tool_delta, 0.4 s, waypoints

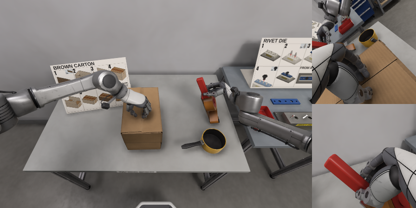R 270 617 568, -78 58 25, 31 1 95, 15, tips 16 35 134, 26 67 136, 7 67 135, -12 65 132. L -79 601 406, 1 100 0, -100 1 0, 21, tips 16 -33 133, 24 -70 134, 7 -71 135, -12 -74 131. Base. Head 0 52. Camera 1589, 0 79 62, 100 0 0

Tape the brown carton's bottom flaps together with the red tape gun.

R480500440499534499485t503542478i496471486m499487494r500493497 L500501505500500500506t500504501i500497501m500498500 B500500500
